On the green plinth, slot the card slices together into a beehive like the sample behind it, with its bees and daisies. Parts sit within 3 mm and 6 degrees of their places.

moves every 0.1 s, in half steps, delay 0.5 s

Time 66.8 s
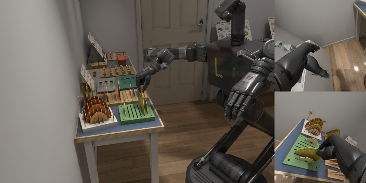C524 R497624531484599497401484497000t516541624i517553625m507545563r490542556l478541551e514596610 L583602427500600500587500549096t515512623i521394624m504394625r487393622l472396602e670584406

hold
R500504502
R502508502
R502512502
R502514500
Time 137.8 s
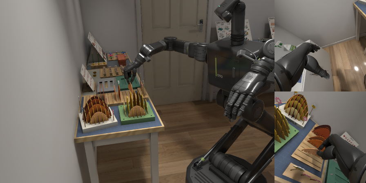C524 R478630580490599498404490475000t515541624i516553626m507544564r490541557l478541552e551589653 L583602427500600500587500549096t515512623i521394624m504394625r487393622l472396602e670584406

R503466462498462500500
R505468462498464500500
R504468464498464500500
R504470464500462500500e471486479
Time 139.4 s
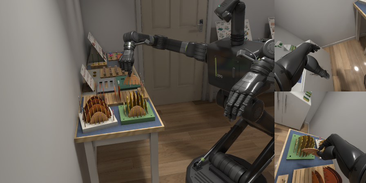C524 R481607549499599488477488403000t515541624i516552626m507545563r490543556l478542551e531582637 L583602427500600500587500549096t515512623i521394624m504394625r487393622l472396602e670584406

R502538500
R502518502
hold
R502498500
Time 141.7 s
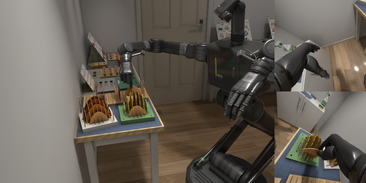C524 R482622542503599488503488401000t515541624i516552626m507545563r490543556l478542551e525586631 L583602427500600500587500549096t515512623i521394624m504394625r487393622l472396602e670584406

hold
hold
Rt503512496
hold
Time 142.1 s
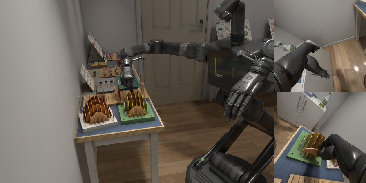C524 R482629542503599488503488401000t515541624i516552626m507545563r490543556l478542551e525588631 L583602427500600500587500549096t515512623i521394624m504394625r487393622l472396602e670584406

hold
hold
hold
R500500500
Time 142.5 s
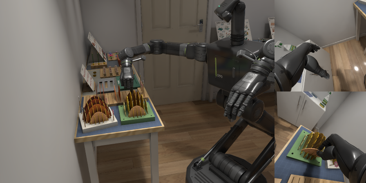C524 R482630542503599488503488401000t515541624i516552626m507545563r490543556l478542551e525588631 L583602427500600500587500549096t515512623i521394624m504394625r487393622l472396602e670584406

R500504500
R502506500
R502508500
R502510502496500499500e502498502
R500512502492500499500
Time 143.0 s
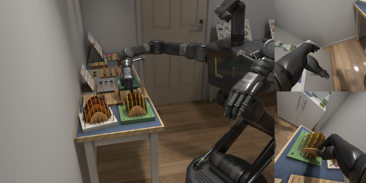C524 R482630542503599488503488401000t515540624i517552625m507545563r490543556l478542551e525588631 L583602427500600500587500549096t515512623i521394624m504394625r487393622l472396602e670584406

R499512504486500500500
R501512504480500499500
R501514506476500496500
R501514504476500496500
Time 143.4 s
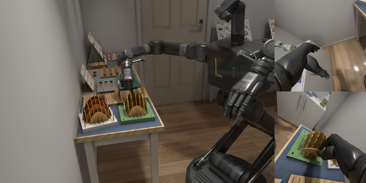C524 R482631542503599488503488401000t515540624i517552625m507545563r490543556l478542551e525588631 L583602427500600500587500549096t515512623i521394624m504394625r487393622l472396602e670584406

R499514504476500496500
R501512504478500496500
R502510502482500497500
R502510500488500498500
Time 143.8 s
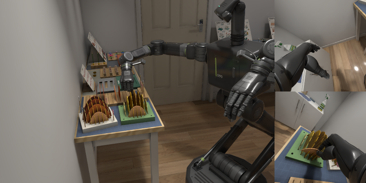C524 R482634542504597477503477403000t515540624i517552625m507545563r490543556l478542551e527590633 L583602427500600500587500549096t515512623i521394624m504394625r487393622l472396602e670584406

hold
hold
hold
hold
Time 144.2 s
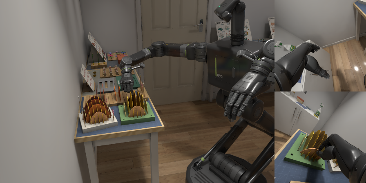C524 R482637543507592462502461408000t515540624i516552626m507545563r490543556l478542551e529593636 L583602427500600500587500549096t515512623i521394624m504394625r487393622l472396602e670584406

R502500500t502509497i502490497
Rt501503499i501497499
Rt500499500i500500499
R500498498t500498500i499501499
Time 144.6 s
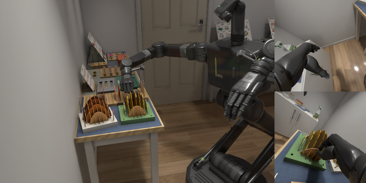C524 R482638543508591459502458409000t515540624i516552626m507545563r490543556l478542551e530594636 L583602427500600500587500549096t515512623i521394624m504394625r487393622l472396602e670584406

R500492498t500498500i499501500
R502480500t500498500i499502500
R502454500t500495500i499506500m500500502r500499501l500499501
R502430502t500495500r500500503l500500503
R499414506500506500500t500497500m500500505r500499504l500499503
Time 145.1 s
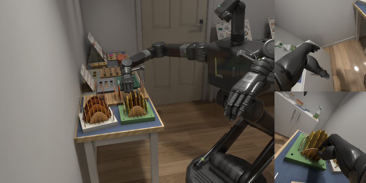C524 R482638543508591459502458409000t515540624i517554626m507545562r490543556l478542551e530594636 L583602427500600500587500549096t515512623i521394624m504394625r487393622l472396602e670584406

R496414511502514498500m500497506r500499503l501497504
R492432521505522497500m500499507r500497504l501498505
R487454530507532497500r500498504l500500503
R484474534507536497500m500501504r500498503l500501503
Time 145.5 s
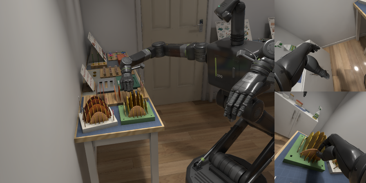C524 R482634542508591458502458409000t515536624i516556625m507545563r490543556l478541551e530594637 L583602427500600500587500549096t515512623i521394624m504394625r487393622l472396602e670584406

R484482534507538495500r500500502l501500502
R486488532507536495500r500500502l501500501
R484490532507536495500l501500501
R484494532509536495500
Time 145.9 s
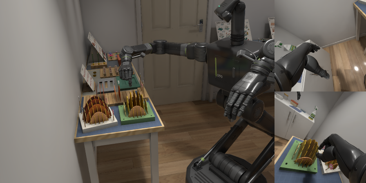C524 R481618545505591459493460409003t515533624i515561626m507542570r490541561l478539556e532590639 L583602427500600500587500549096t515512623i521394624m504394625r487393622l472396602e670584406

R484496532509536495500r500501501
R484498532509538495500
R484498534507538495500
R484496532507536495500
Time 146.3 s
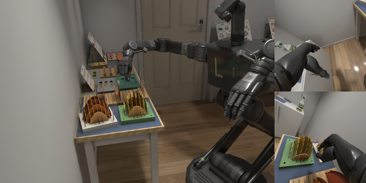C524 R477614552498593464468465412004t515533624i515561626m507543574r490540565l479539559e538588645 L583602427500600500587500549096t515512623i521394624m504394625r487393622l472396602e670584406

R484496532509536495500
R484496532509538495500
R484498532507538495500
R482500531507538495500
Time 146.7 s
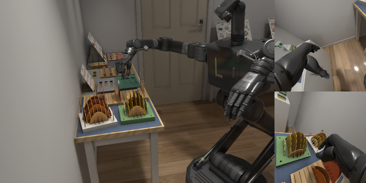C524 R473614559492595471445472422004t515533624i515561626m507543574r490540566l479539560e542588648 L583602427500600500587500549096t515512623i521394624m504394625r487393622l472396602e670584406

R482502531509538495500
R482504531509536497500
R484506532509536497500
R484512532507538495500
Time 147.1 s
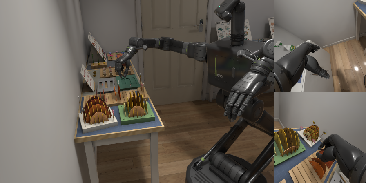C524 R469613566489597479425478438004t515533624i515561626m507543574r490540566l479539560e544588649 L583602427500600500587500549096t515512623i521394624m504394625r487393622l472396602e670584406

R482520531507538495500
R482534531509536495500
R485546528509530495500
R491552519505520497500
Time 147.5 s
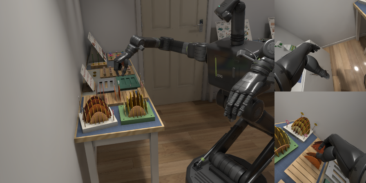C524 R465614573487598487410483459004t515533624i515561626m507543574r490540566l479539560e543587648 L583602427500600500587500549096t515512623i521394624m504394625r487393622l472396602e670584406

R497548508502510498500e496498501
R500528502
R500506500
hold
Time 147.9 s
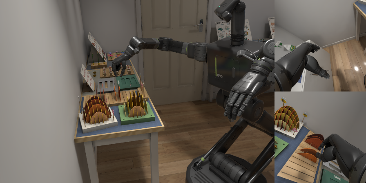C524 R462619580488599496402487484004t515533624i515561626m507543574r490540566l479539560e541588647 L583602427500600500587500549096t515512623i521394624m504394625r487393622l472396602e670584406

hold
R502498498
hold
hold
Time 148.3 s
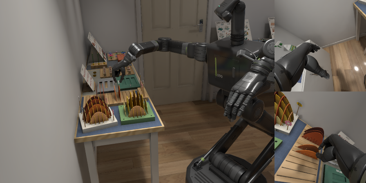C524 R460628583489599500401489493004t515533624i515561626m507543574r490540566l479539560e540588646 L583602427500600500587500549096t515512623i521394624m504394625r487393622l472396602e670584406

hold
R502514500
R502528500500502500500
R502532500
R500526500
R500516500
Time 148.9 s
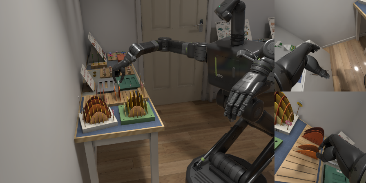C524 R460628583489599500401489493004t515533624i515561626m507543574r490540566l479539560e540588646 L583602427500600500587500549096t515512623i521394624m504394625r487393622l472396602e670584406

hold
hold
hold
Rt500505500i501495500
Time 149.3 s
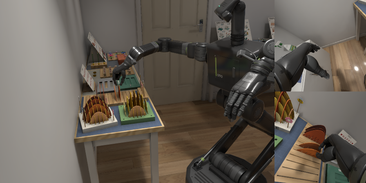C524 R460634583490599500401490494004t515533624i515561626m507543574r490540566l479539560e540588646 L583602427500600500587500549096t515512623i521394624m504394625r487393622l472396602e670584406

hold
Ri501494500
Rt500504500i501494500
Rt500504500i500495500
Rt500504500i500496499
Rt500503499i500495498
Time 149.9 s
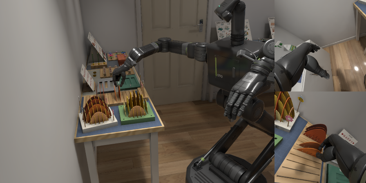C524 R460635583489599500401489494003t515534624i516560626m507543574r490540566l479539560e540589646 L583602427500600500587500549096t515512623i521394624m504394625r487393622l472396602e670584406

Rt501507497i502491497m500500498r500500498l500500498
Rt501512495i502486495m500500497r500500497
Rt501513495m500500497l501500497
R502490500m500500497r500500497
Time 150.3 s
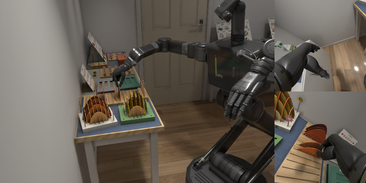C524 R460635583489599500401489494000t515539625i517554626m507543574r490540566l479539560e540589646 L583602427500600500587500549096t515512623i521394624m504394625r487393622l472396602e670584406

R502476500498500500500m500500497r500500497l501500497
R500462500m500500497
R500454500m500500497r500500497l500500498
R502460498m500500497l500500498
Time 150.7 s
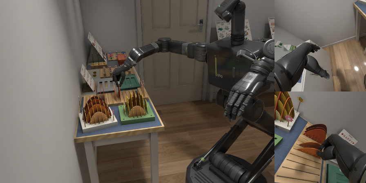C524 R460635583489599500401489494000t515540624i516552626m507543572r490540564l479539558e540589646 L583602427500600500587500549096t515512623i521394624m504394625r487393622l472396602e670584406

hold
Rm500500497r500501498l500501498
R500498500
hold
